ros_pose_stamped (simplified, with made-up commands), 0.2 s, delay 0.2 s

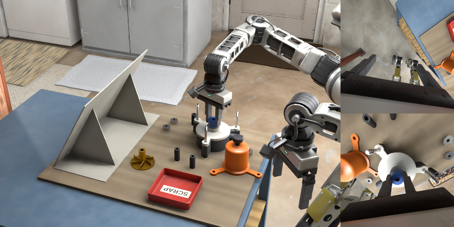R 413 -298 104, 0 0 -100, 46 -89 0, 29. L 434 213 233, 0 0 -100, 0 -100 0, 110. Base. Camera 949 947 963, -25 -81 -52, -95 30 -1
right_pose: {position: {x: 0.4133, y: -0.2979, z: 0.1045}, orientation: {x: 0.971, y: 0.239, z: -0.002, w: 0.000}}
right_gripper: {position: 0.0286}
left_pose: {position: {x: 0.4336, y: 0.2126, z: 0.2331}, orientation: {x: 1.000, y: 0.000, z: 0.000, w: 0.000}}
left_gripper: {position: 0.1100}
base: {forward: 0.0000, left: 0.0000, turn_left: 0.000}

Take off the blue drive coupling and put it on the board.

right_pose: {position: {x: 0.4139, y: -0.2961, z: 0.1275}, orientation: {x: 0.971, y: 0.239, z: -0.002, w: 0.000}}
right_gripper: {position: 0.0002}
base: {forward: 0.0001, left: 0.0000, turn_left: 0.000}
